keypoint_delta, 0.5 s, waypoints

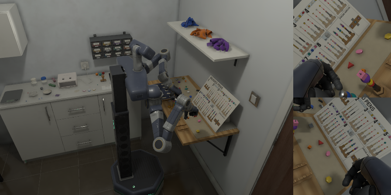R 294 996 1197, 0 100 0, 70 0 72, 13, tips 17 27 106, 18 66 108, 6 43 74, -10 40 66, -21 39 59. L 240 1047 1468, -1 100 0, -100 0 7, 8, tips 18 -31 106, 18 -63 108, 7 -44 74, -10 -40 66, -22 -39 60. Base. Camera 2062, 0 57 82, 100 0 0

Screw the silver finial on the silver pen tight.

R500500500500500500500500500i500500500m500500500r500500500l500500500 L498500499501500491499500513t500500500i500500500m500500500r500500499l500500499 B500500500
